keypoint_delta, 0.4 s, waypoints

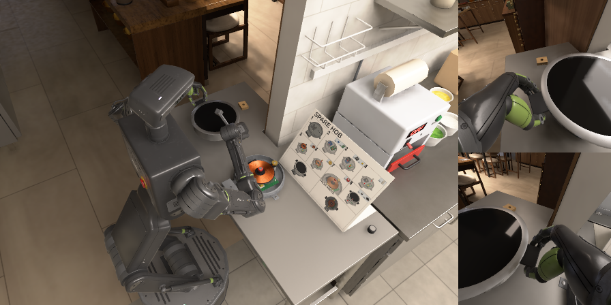R 42 1126 1067, -29 88 38, 79 0 61, 40, tips 15 18 124, 24 75 125, 6 71 125, -10 41 57, -21 41 52. L -127 1124 1286, 29 88 -38, -79 0 -61, 41, tips 15 -18 124, 24 -76 125, 6 -73 125, -10 -42 57, -22 -41 51. Base. Camera 1205, 2 76 65, 100 -2 0

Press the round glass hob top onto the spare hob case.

R535455441515500514494500492t501524495i499487497m500492497r499500500l500501499 L553456454504500507484500484t502477495i499512498m500509497r499500500l500500500 B500500500
